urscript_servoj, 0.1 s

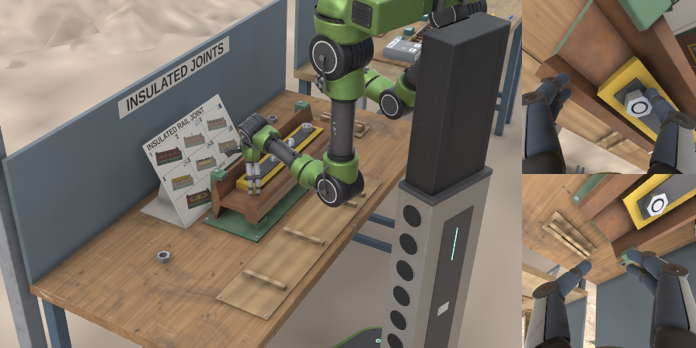R joints 0 20 94 -40 -101 -86, 633 -288 251, 31 0 -95, 17 98 5, 49, tips 0 -34 146, 12 33 147, -12 32 146. L joints 3 -9 110 22 -68 145, 464 206 133, 0 0 -100, 87 -49 0, 108, tips 0 63 146, 12 -63 147, -12 -63 147. Torso joints 768. Base. Camera -1095 1422 1415, 66 -53 -54, -63 -78 0
servoj([-0.0054, 0.3498, 1.6357, -0.7044, -1.7619, -1.4928]) # right
rq_move(155) # right
set_thumb([0.000, -0.034, 0.146]) # right
set_index([0.012, 0.033, 0.147]) # right
set_middle([-0.012, 0.032, 0.146]) # right
servoj([0.0596, -0.1606, 1.9263, 0.3871, -1.1785, 2.5312]) # left
rq_move(36) # left
set_thumb([0.000, 0.063, 0.146]) # left
set_index([0.012, -0.063, 0.147]) # left
set_middle([-0.012, -0.063, 0.147]) # left
set_torso([0.768])
set_base([0.000, 0.000, 0.0000])

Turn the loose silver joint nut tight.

servoj([-0.0052, 0.3487, 1.6378, -0.7043, -1.7624, -1.4934]) # right
rq_move(154) # right
set_index([0.012, 0.032, 0.147]) # right
set_middle([-0.012, 0.033, 0.146]) # right
servoj([-0.0040, -0.1723, 1.9372, 0.3559, -1.1562, 2.5877]) # left
rq_move(28) # left
set_thumb([0.000, 0.066, 0.146]) # left
